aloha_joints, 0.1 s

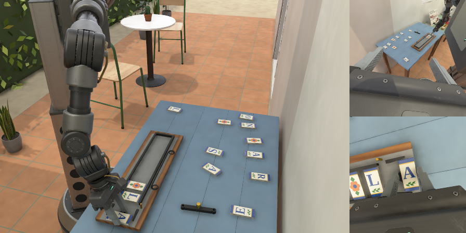R joints 45 92 -148 82 31 -1 -59, 90 -756 34, 31 -17 -93, -49 -87 0, 43. L joints 18 64 27 140 -64 41 -98, 340 257 495, 16 -93 -33, -98 -11 -17, 110. Torso joints 905. Camera 102 -1443 798, 19 83 -53, 97 -23 0
[0.314, 1.115, 0.466, 2.447, -1.112, 0.710, -1.717, 1.00, 0.778, 1.604, -2.579, 1.424, 0.546, -0.020, -1.027, 0.39, 0.905]

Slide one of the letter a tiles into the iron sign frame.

[0.315, 1.115, 0.465, 2.447, -1.112, 0.711, -1.717, 1.00, 0.761, 1.629, -2.501, 1.490, 0.491, -0.050, -1.076, 0.41, 0.905]
